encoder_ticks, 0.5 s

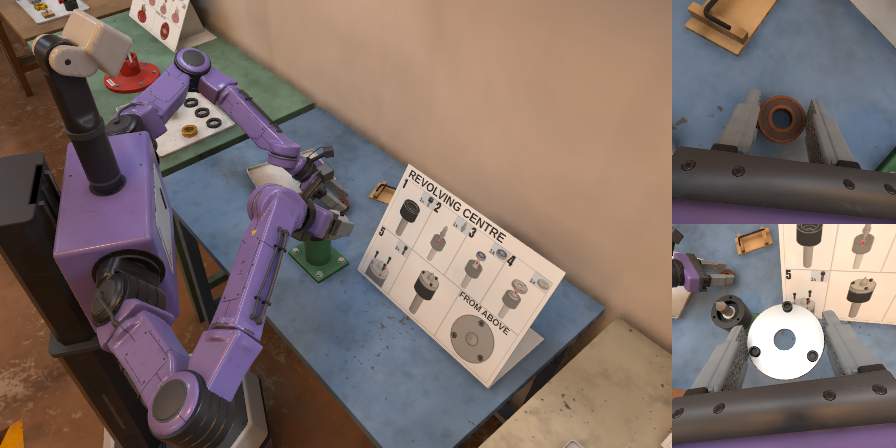R joints 128 70 81 132 79 70 8, 457 -134 1102, 54 46 -70, 64 -77 0, 73. L joints 104 61 54 118 29 39 55, 564 191 837, 66 -28 -69, -39 -92 0, 46. Torso joints 682. Base. Camera 282 -899 1883, 17 68 -71, 97 -25 -1
3502,2844,2968,3545,2948,2844,2134,73,3236,2736,2660,3391,2383,2493,2675,46,682,0,0,2048

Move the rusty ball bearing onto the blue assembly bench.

3503,2845,2968,3545,2949,2844,2134,63,3208,2730,2664,3380,2349,2485,2702,36,682,0,0,2048
